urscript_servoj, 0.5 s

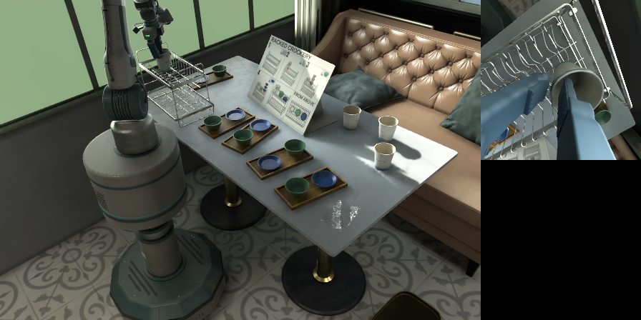R joints -49 17 108 -2 46 101, 375 394 990, 11 9 -99, 76 64 14, 17. Torso joints 120. Base. Camera -389 -1217 1717, 46 64 -62, 78 -63 -7
servoj([-0.8633, 0.2986, 1.8912, -0.0337, 0.8088, 1.7583])
rq_move(207)
set_torso([0.120])
set_base([0.000, 0.000, 0.0000])

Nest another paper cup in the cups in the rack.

servoj([-0.7610, 0.1496, 1.9478, -0.0144, 0.8645, 1.6921])
set_base([0.000, 0.000, 0.0001])
